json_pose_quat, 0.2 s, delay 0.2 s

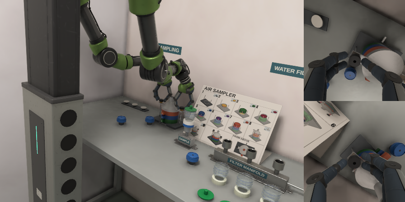R 618 -71 128, -6 5 -100, -76 65 7, 30, tips 0 -25 146, 12 23 146, -12 22 146. L 619 89 132, -3 6 -100, 34 -94 -7, 29, tips 0 23 145, 12 -23 147, -12 -23 147. Base. Camera -529 -871 582, 71 64 -30, 69 -72 9
{"right": {"position": [0.618, -0.071, 0.128], "rotation": [0.015, 0.417, -0.908, -0.034], "gripper": 0.030, "thumb": [0.000, -0.025, 0.146], "index": [0.012, 0.023, 0.146], "middle": [-0.012, 0.022, 0.146]}, "left": {"position": [0.619, 0.089, 0.132], "rotation": [0.034, -0.984, -0.174, 0.008], "gripper": 0.029, "thumb": [0.000, 0.023, 0.145], "index": [0.012, -0.023, 0.147], "middle": [-0.012, -0.023, 0.147]}, "base": [0.000, 0.000, 0.000]}

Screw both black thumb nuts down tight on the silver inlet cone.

{"right": {"position": [0.620, -0.071, 0.129], "rotation": [0.021, 0.736, -0.676, -0.020], "thumb": [0.000, -0.025, 0.145]}, "left": {"position": [0.620, 0.088, 0.129], "rotation": [0.025, -0.841, -0.541, 0.020], "gripper": 0.030, "middle": [-0.012, -0.022, 0.146]}}
